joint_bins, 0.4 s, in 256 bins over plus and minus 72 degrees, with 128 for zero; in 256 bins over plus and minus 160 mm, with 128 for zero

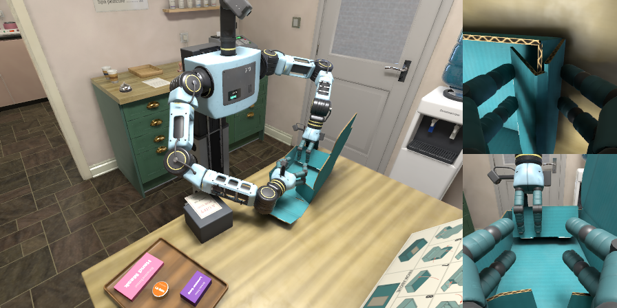R joints 29 37 -45 79 139 -71 -9, 447 -52 100, -13 99 -1, 99 13 -1, 47, tips 18 -32 131, 19 32 131, -19 32 131, -19 -33 131. L joints 75 55 -95 119 79 -62 -19, 400 118 37, 4 -30 -95, -12 94 -30, 39, tips 19 26 130, 19 -30 131, -19 -29 130, -19 26 131. Torso joints 733. Base. Camera 812 -763 663, -59 60 -55, 72 70 -1

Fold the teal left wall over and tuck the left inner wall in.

129 127 128 127 128 128 128 109 128 128 128 128 128 128 128 128 128 128 129 128 132 115 125 123 124 111 137 47 128 127 128 128 130 127 128 131 128 128 126 127 128 128 128 128
